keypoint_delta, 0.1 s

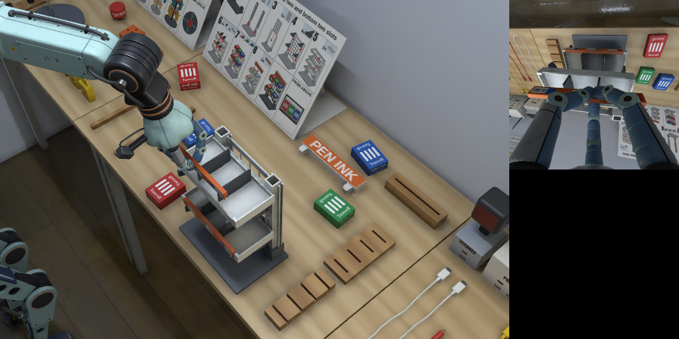R -135 893 722, 25 97 0, -14 4 99, 3, tips 0 -7 146, 6 2 146, -14 7 147. Base. Camera 2062, -1 79 62, 100 1 0

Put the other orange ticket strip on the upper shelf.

R506520485496501493496502503t500515491i480489485m522486486
